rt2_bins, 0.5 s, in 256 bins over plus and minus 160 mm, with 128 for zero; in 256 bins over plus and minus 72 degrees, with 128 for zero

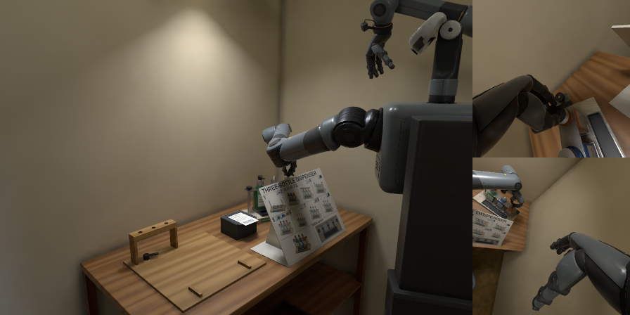R 387 118 690, -7 -39 -92, 89 39 -23, 96, tips 17 -13 122, 29 106 123, 6 107 125, -18 107 121. L 619 483 210, 0 0 -100, -80 60 0, 16, tips 17 -30 123, 25 -63 125, 6 -61 124, -13 -41 58. Base. Camera -967 268 653, 93 29 -23, 29 -96 -1

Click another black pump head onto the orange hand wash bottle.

0 128 128 128 128 128 128 0 128 128 128 128 128 128 128 128 128 128 128 128 128 128 128 128 128 120 255 129 124 126 127 131 127 128 131 127 128 127 127 128 128 128
